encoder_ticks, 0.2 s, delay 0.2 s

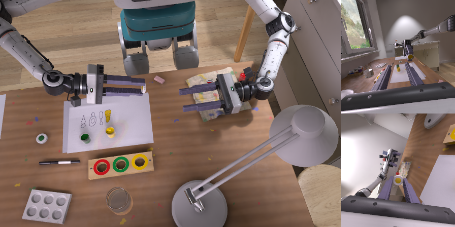R joints 87 73 -103 110 -14 47 -16, 413 -119 892, 5 96 -27, 16 -27 -95, 35. L joints 44 41 -52 88 -35 55 -87, 484 15 887, -1 -100 0, -100 1 0, 51. Torso joints 227. Base. Camera 924 -100 1629, -47 7 -88, 17 98 -1
3039,2875,873,3302,1885,2581,1867,35,2550,2512,1460,3051,1653,2678,1056,51,227,0,0,2048

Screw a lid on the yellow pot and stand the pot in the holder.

3150,2894,829,3303,1673,2604,1968,25,2563,2488,1457,3002,1649,2694,1052,51,230,0,0,2048
